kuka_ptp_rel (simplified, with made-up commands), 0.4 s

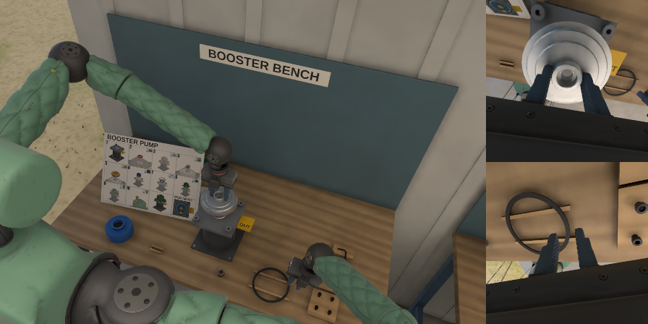R joints 86 85 -121 117 -94 51 -151, 516 -504 805, 0 26 -97, 0 -97 -26, 24. L joints 105 8 -115 104 99 -64 91, 635 -177 1001, 0 0 -100, -1 -100 0, 42. Torso joints 753. Base. Camera -151 -510 1997, 68 22 -70, 34 -94 4

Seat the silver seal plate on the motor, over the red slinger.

R: PTP_REL {A1 -0.02, A2 0.01, A3 -0.01, A4 -0.08, A5 0.10, A6 -0.04, A7 -0.14}
L: PTP_REL {A1 -0.83, A2 -0.24, A3 -0.51, A4 -0.27, A5 -0.87, A6 0.44, A7 0.25}
L: GRIP(31.7)
